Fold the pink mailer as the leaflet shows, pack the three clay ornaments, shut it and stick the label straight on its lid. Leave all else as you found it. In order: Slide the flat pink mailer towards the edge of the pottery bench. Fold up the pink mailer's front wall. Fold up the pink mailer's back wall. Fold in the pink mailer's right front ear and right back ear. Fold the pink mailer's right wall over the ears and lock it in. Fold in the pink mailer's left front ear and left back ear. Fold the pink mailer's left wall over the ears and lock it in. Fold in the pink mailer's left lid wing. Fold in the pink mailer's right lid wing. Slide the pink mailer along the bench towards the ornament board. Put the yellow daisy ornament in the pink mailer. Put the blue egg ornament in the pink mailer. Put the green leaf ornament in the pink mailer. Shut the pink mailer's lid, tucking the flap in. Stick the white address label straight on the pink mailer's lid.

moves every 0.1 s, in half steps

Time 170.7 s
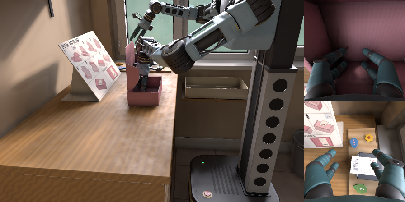C525 R476561614444582509515500599084t519450631i519550631m481550631r481451631e582530623 L485606519483598502486500401036t519526631i519474631m481474631r481525631e524550447

B501498500
B501496500
B502495500
B503493501
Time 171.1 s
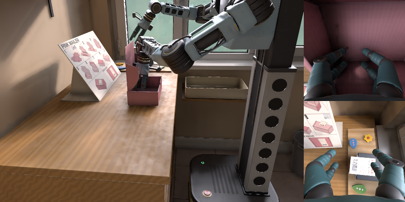C525 R476561616444582509515500599084t519450631i519550631m481550631r481451631e581530624 L484606521482598502486500401036t519526631i519474631m481474631r481525631e524550449

B503492501
B503491500
B503491500
B504490500
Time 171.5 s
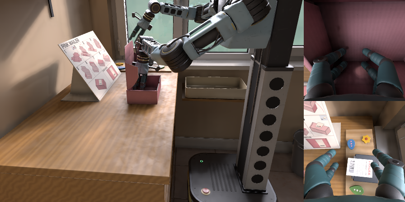C525 R475561619444582509515500599084t519450631i519550631m481550631r481451631e580530628 L483606525482598502486500401036t519526631i519474631m481474631r481525631e523550452

B504490501
B504490500
B504490500
B503491500
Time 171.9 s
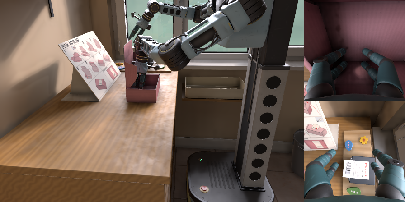C525 R474561624444582509515500599084t519450631i519550631m481550631r481451631e579530632 L482606529483598502486500401036t519526631i519474631m481474631r481525631e522550456

B503492501
B503493501
B502494500
B501495500
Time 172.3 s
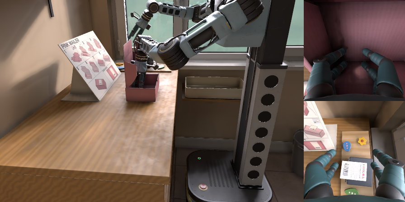C525 R473561626444582508515500599084t519450631i519550631m481550631r481451631e578530635 L481606532483598502486500401036t519526631i519474631m481474631r481525631e521550459

hold
B501498500
B501498500
B502496500
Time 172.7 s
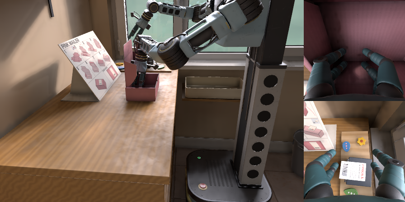C525 R473561627444582508514500599084t519450631i519550631m481550631r481451631e578530636 L481606532483598502486500401036t519526631i519474631m481474631r481525631e521550460

B502495500
B502496500
hold
hold
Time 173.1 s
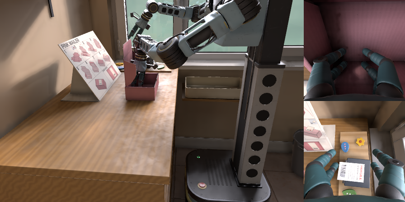C525 R472561629444582508514500599084t519450631i519550631m481550631r481451631e577530638 L481606534483598502486500401036t519526631i519474631m481474631r481525631e520550462

hold
R479524508500506500500t500503500i500495500m500496500r500505500 L509490482
R453552523500514502500t500511501i500484501m500485501r500516501 L516480468
R433574533500520502500t500505501i500493501m500494501r500507501 L537460446
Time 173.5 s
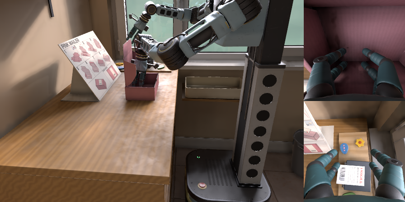C525 R468565631444582510518500598070t519456631i519542632m481543632r481458632e575532637 L482604532482598502486500401036t519526631i519474631m481474631r481525631e520550460

R425582535502522502500t500501500i500502500m500501500r500498500 L554442429
R423584535502524502500t500496499 L567428412504500497500
R425584537503524504500 L568422399507500497500
R424586537503524504500m500502499 L560426385520502490500
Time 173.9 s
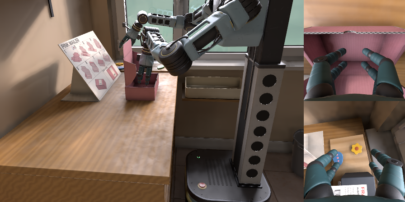C525 R456578637445582517530500595077t519453631i519546631m481546632r481454631e564540630 L491594519483598505486503401036t519526631i519474631m481474631r481525631e521551445

R424586537503524504500 L550434375532504484500
R424586537503524504500 L535448363543504478500
R427582534502522502500 L523458355548504477500
R450560524502516502500 L514470349550504476500
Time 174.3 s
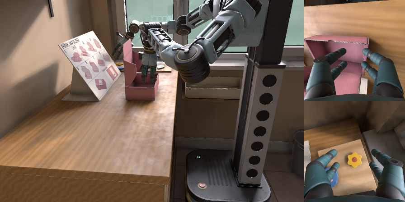C525 R444591643447581523541501591078t519453631i519547631m481547631r481453631e551544620 L497586499494596527486526404036t519526631i519474631m481474631r481525631e531548420

R472534513 L505480346551504478500
L499490345551504478500
L495496354549504480500
L492498392536502487500
